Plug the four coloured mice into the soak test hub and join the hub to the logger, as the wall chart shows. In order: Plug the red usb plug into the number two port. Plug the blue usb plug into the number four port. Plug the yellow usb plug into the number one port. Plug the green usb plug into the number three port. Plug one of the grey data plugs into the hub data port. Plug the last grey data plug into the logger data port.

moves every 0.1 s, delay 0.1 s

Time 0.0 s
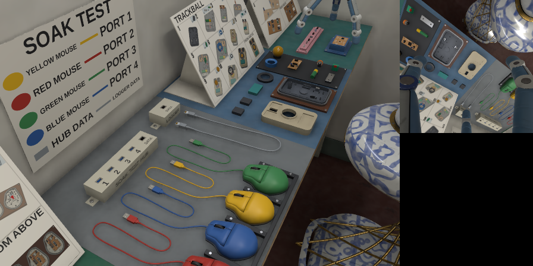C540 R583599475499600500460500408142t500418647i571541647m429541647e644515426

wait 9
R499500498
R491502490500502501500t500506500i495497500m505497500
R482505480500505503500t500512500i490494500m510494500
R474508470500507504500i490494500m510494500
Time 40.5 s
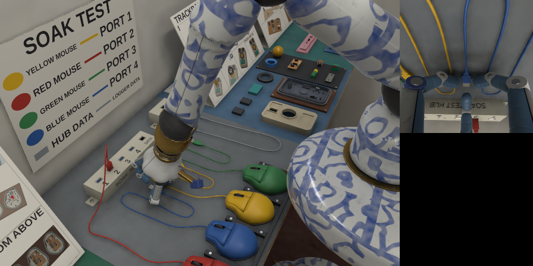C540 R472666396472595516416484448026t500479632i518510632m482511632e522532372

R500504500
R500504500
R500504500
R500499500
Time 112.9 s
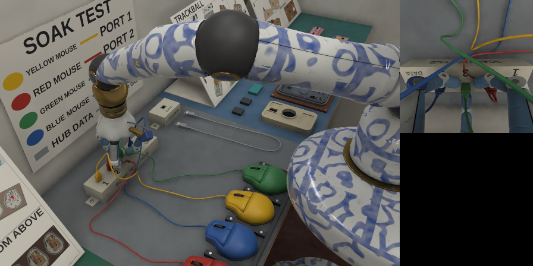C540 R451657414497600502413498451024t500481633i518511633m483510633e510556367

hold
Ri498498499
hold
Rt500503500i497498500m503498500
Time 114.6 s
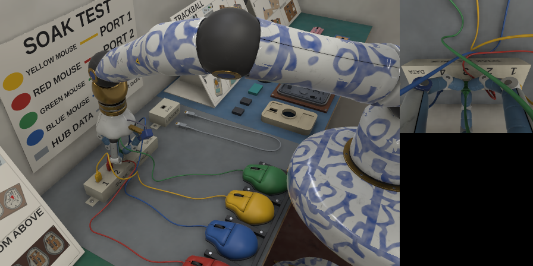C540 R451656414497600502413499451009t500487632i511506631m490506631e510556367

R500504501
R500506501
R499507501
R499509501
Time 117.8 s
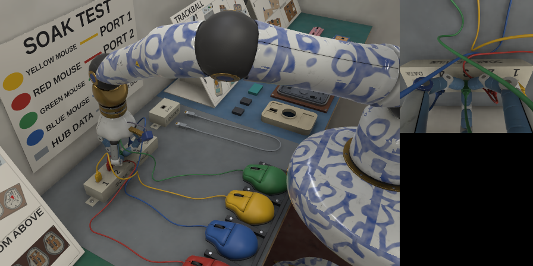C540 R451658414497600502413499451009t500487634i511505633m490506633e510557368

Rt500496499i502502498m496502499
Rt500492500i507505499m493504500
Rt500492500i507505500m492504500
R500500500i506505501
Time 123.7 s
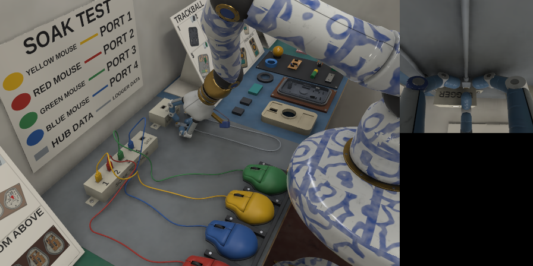C540 R485666457449583523427472438019t500483633i515509632m485509632e515547396

Rt500504500i496498500m504498500
Rt500501499i498498499m502499499
R500500500t500502498i495496497m504498497
R500501500t500504496i494495494m505497495
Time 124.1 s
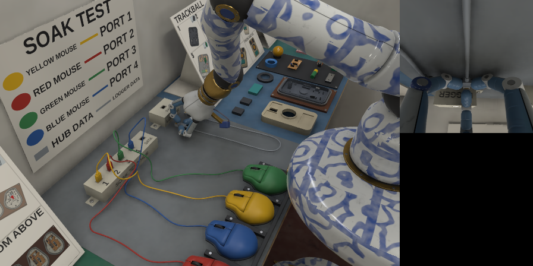C540 R485666457449583523427472438014t500485633i513509633m488507632e515547396

Ri494495495
R500501500t500506497i494494495m504498498
R500501500
R500501500t500505498
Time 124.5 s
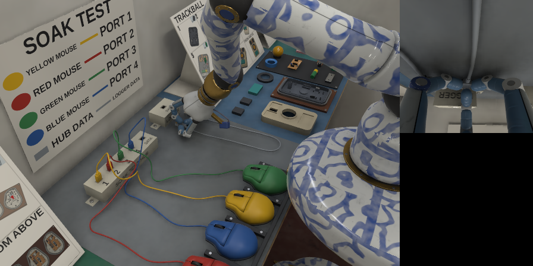C540 R485667457449583523427472438010t500485632i512510632m493504628e515547396

R500501500i495492496
hold
R500501500
hold
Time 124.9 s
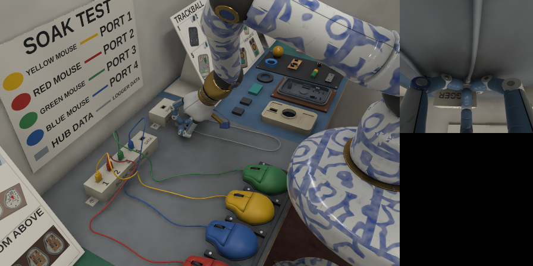C540 R485667457449583523427472438009t500485632i511510632m494504628e515548396

hold
R499489498
R498479494
R493477482500502500500t500505497i496491496
R488482469500504500500
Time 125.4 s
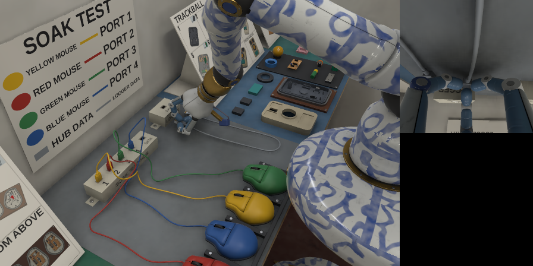C540 R485663456449583523427472438009t500485633i511510632m494504628e517543394

R484487460500504500500
R483489456500505500500e505487460
R483491456500505500500e506489459
R482492459500504500500e507490465
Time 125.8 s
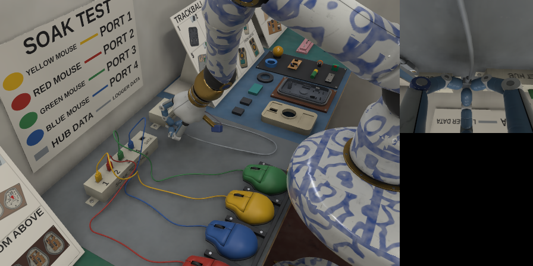C540 R478656438451583526423472443009t500485633i512509633m494504628e520535376

R479497476500503500500e503497482
R477502494e497504497
R483506503t500505497i497491495m499500501
R493508503
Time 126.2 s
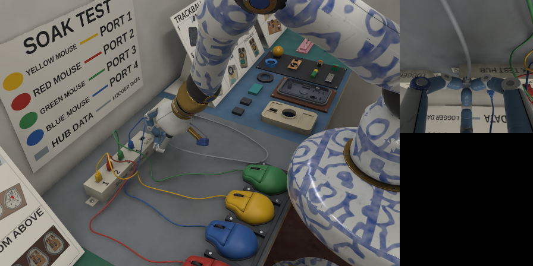C540 R470655430452583528420472446009t500485633i512509633m494504628e520534372

R499505501
hold
hold
R500500500i495494496
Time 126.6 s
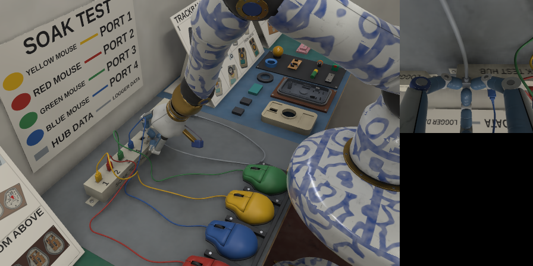C540 R469657431452583528420472446010t500484633i513508633m493504629e519537372

R500501500t500502498i498496498
R500502500t500499500i500499500
R500502500i501500500m499501500
R500502500t500498500i502501500m498501500
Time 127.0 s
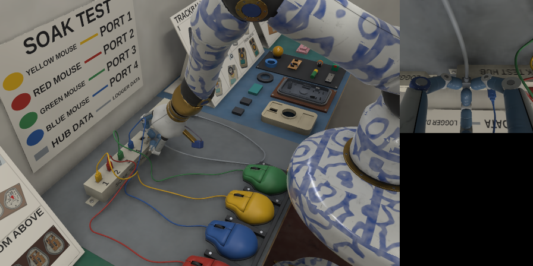C540 R469658431452583528421472446010t500484633i513508633m493504629e518537372

R500503500t500498500i503502500m497501500
R500503500t500498500m498501500
R500503500t500499500i501501500m498501501
R500503501
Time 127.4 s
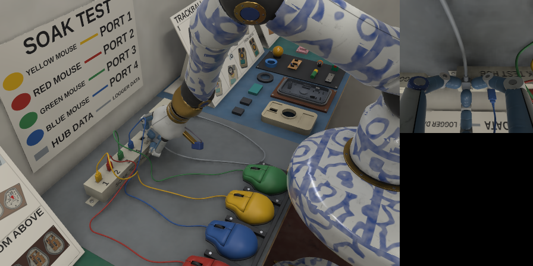C540 R469659431452583528421472446015t500482633i515510633m491505628e518538372

Rm498501502
Rm498501503
hold
Rm498501504
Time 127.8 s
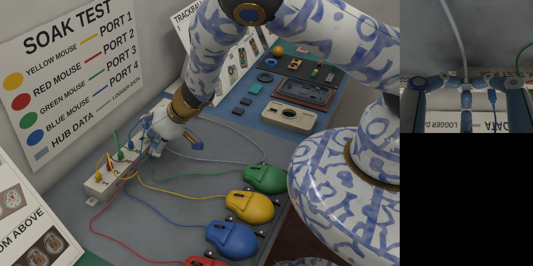C540 R469659431451583528421472446016t500481633i516510633m491506627e518538372

hold
hold
R500503500t500502500i499499500m494503506
Rt500506500i496497500m495503505
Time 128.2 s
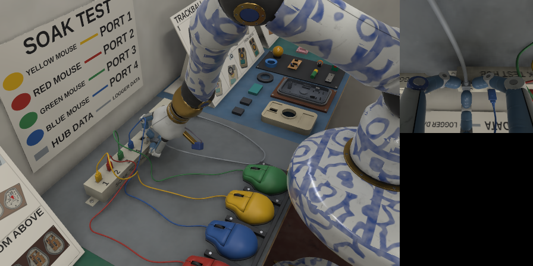C540 R469659431451583528421472446017t500481633i516510633m489506628e518538372

hold
Rt500503500i496497500m497502503
Rt500501498i499498498m500500501
Rt500503497i495496496m504497499
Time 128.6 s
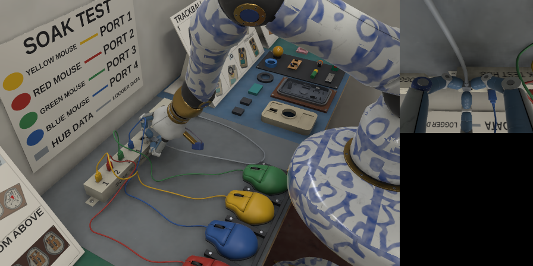C540 R469659431451583528421472446016t500485634i513508634m486509631e518538372

Ri496497496
R502498499
R504493498
R510493495499501498500i496497497m503498498
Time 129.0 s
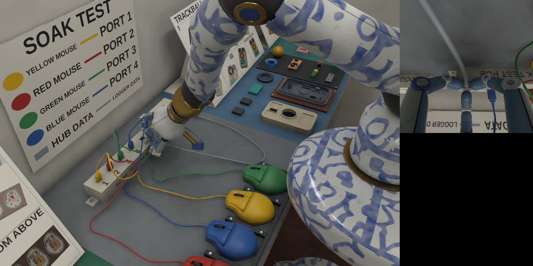C540 R469658430452583528421472446013t500485632i512508632m488507630e518538372

R517498491498501496500t500504498i495496497
R515503491495500491500t500505497i494496496m503498498
R508505496492500487500i494495496
R502504502492500486500t500506497i493494495m503498499
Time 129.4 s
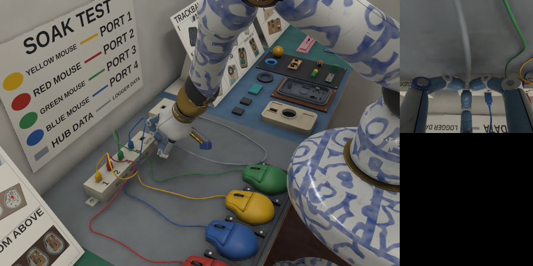C540 R475658427460588524418477448011t500486632i512509632m490506629e521533375

R498501505494500488500m503498499
R496498504494500489500t500507496i492492493m504498498
R498499503492500487500i491492493
R499501502490500485500
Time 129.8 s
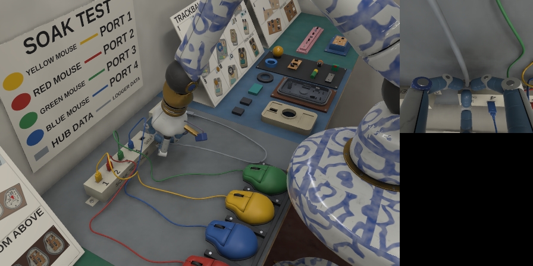C540 R474659427476596516414487450010t500486632i512509633m491505628e531529408

R499502500490500486500m503499499
R499503500491500488500
R497502501494500491500i492492493
R494501503t500505497i494493494m500501501
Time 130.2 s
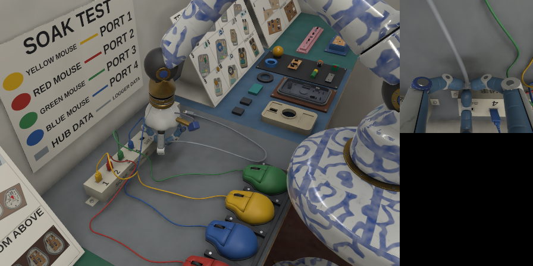C540 R474660427495600503413497451010t500486632i512509633m491505628e535538426

R493498504499500499500
R494496504i494492494
R493496504
R494496504
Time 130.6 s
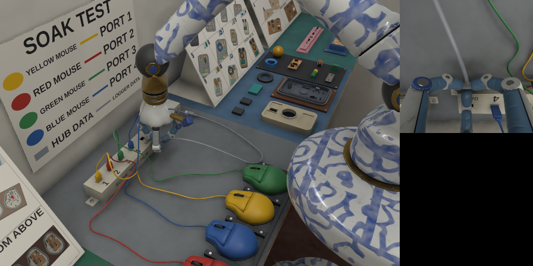C540 R471659429497600502413498451010t500486633i512508633m491506629e534542428

R493496504m501499500
R494497503t500506496m502498498
R496498502t500507495i491492492m503498498
R498497501m503498498
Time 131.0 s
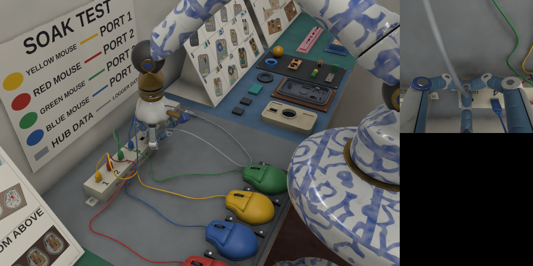C540 R470658430497600502413498451010t500486633i513508633m492505628e534543428

R501493499
R502488498
R502489499m501499499
Rt500505496i494493494m499500501
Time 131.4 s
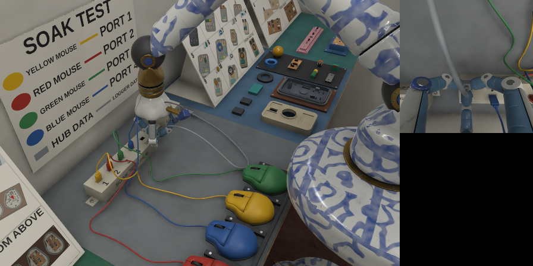C540 R470654430497600502413498451009t500486633i513508633m493504627e536540427

R501499500
Rt500505497
R500499500
hold
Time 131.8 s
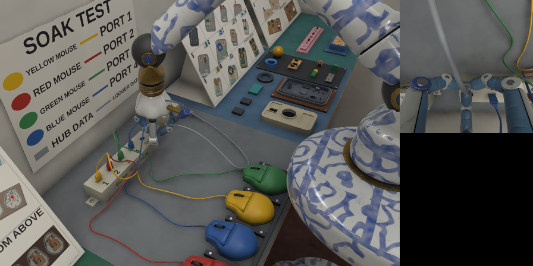C540 R470654430497600502413498451010t500486632i513508632m492505628e536540427

hold
hold
R501505499
R501509498i494494495m501500499
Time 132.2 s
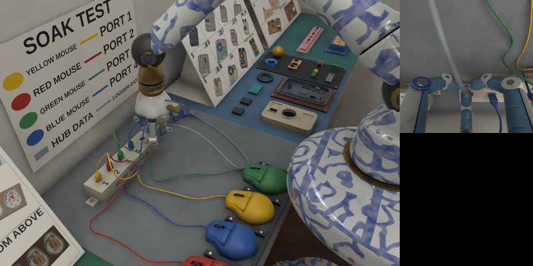C540 R470654430497600502413498451010t500486632i513508632m492505628e536540427

R498507500
R495503502
R495501503
R495500503t500504498i495494496m499501501
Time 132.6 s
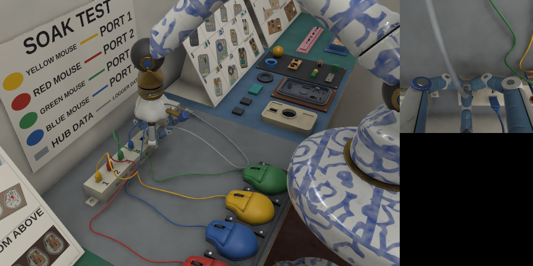C540 R469656430497600502413498451010t500486633i513508632m492505628e534542427

R496498502t500505497i494494495m499500501
R498496501t500506496i492493494m501499500
R501491500t500505497i493494495m500499500
R502487499
